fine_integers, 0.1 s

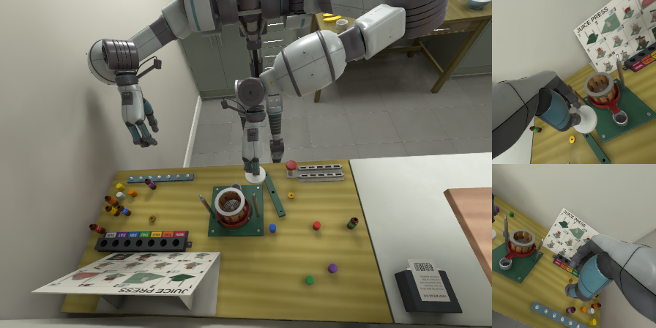R 539 -352 360, 3 0 -100, 100 0 3, 41, tips 21 27 153, 34 89 154, 9 88 155. L 609 -10 242, 0 0 -100, -100 1 0, 10, tips 22 -43 153, 34 -73 155, 9 -73 154. Base. Camera 1045 54 899, -55 -12 -82, -2 99 -13
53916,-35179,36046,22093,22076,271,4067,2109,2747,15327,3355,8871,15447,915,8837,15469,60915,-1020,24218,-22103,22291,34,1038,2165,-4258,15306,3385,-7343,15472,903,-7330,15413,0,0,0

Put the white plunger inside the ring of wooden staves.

53892,-35111,35987,22097,22091,289,4058,2091,2765,15335,3341,8852,15480,913,8858,15476,64616,-5104,26118,-22108,22324,-32,0,2276,-5780,14857,3202,-6453,15183,867,-6593,15111,-9,-5,0
